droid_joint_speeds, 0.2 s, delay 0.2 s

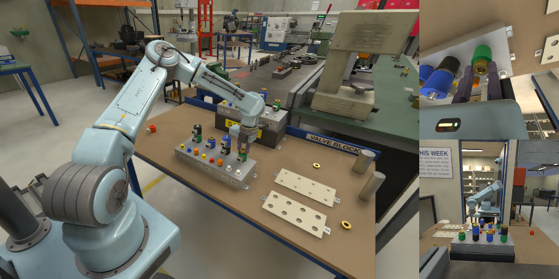R joints -28 62 -63 102 45 72 106, 577 -93 117, 1 0 -100, -11 -99 0, 27. Torso joints 515. Base. Camera -3 -343 572, 67 50 -55, 60 -80 0

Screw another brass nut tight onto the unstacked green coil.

[0.00, 0.00, 0.00, 0.00, 0.00, 0.00, 0.01, 0.42, 0.000, 0.000, 0.000, 0.00]
